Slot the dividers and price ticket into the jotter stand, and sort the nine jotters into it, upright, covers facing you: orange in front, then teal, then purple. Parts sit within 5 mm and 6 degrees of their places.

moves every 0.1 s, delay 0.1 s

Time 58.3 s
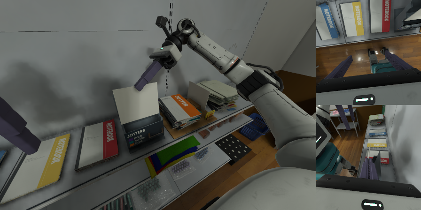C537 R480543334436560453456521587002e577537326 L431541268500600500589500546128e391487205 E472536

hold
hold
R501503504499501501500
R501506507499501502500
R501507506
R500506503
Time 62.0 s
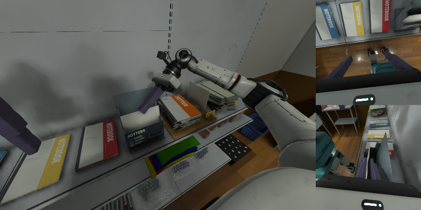C537 R482566332437563454456520588012e584546323 L431541268500600500589500547128e391487205 E472536

R536484515503517499500
R547488521504524499500
R553493526504528499500
R553496531504529499500
R552499536505530498500
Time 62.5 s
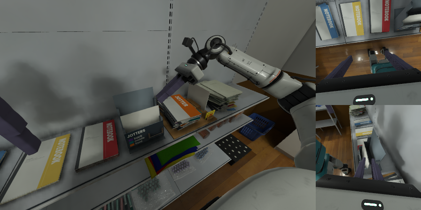C537 R502558342427566483491515598022e606541310 L431541268500600500589500546128e391487205 E472536

R551502539505530498500
R550503541505530498500
R550503542505530498500
R550504542505530498500
R550504542505530498500e511498480
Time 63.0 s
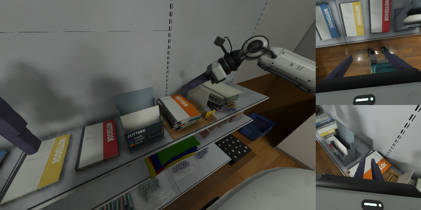C537 R530559363433568531546506588022e623537289 L431541268500600500589500547128e391487205 E472536

R548503541505530498500e506501488
R546503541505529498500
R538504535504524498500
R527503524503517499500
R515501514503510499500
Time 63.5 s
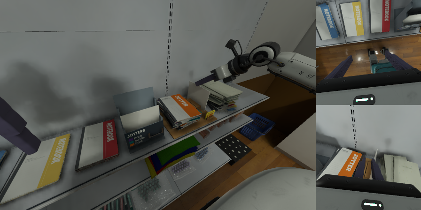C537 R556561384461565565585498553022e626536283 L431541268500600500589500547128e391487205 E472536

R507501506501505499500
hold
hold
hold
R500507503
